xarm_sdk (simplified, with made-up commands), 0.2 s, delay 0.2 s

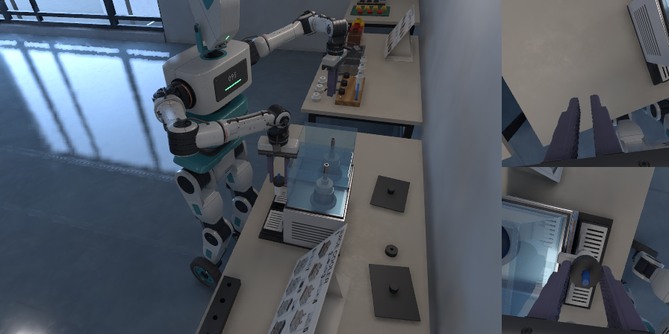R 435 -155 976, -1 1 -100, -94 -33 0, 41. L 420 300 1100, 0 0 -100, 0 -100 0, 16. Base. Camera 922 -961 1809, -47 62 -63, 83 56 -6
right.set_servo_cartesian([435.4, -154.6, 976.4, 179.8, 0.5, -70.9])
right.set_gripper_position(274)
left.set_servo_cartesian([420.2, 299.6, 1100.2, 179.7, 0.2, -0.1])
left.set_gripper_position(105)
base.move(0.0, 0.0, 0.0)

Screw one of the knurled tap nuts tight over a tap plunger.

right.set_servo_cartesian([435.3, -154.6, 976.3, 179.9, 0.5, -98.2])
right.set_gripper_position(373)
left.set_servo_cartesian([420.1, 299.7, 1100.0, 179.7, 0.2, -0.1])
base.move(0.2, 0.0, 0.0)
